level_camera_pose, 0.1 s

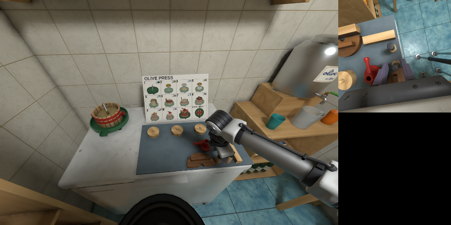R 234 470 257, 34 94 3, 10 -1 -99, 36. Base. Head -8 41. Camera 549, 0 65 76, 100 0 0
R559618314534594503510499401036 B500500500 E500500

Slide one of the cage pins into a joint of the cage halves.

R559618314534594503510500401000
